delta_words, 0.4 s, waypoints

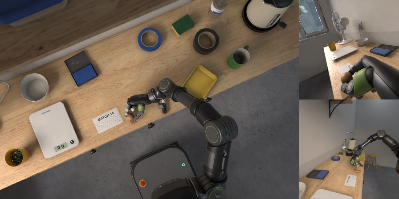R -71 1269 74, -31 55 -77, -93 0 37, 15, tips 16 29 113, 18 70 113, 6 50 65, -12 46 59, -25 44 54. Camera 1344, 1 99 11, 100 -1 0

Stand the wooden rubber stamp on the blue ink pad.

R left 33 up 30 away 29 cw 17 close 15t501511497i501492499m500500498r500500498l500500498
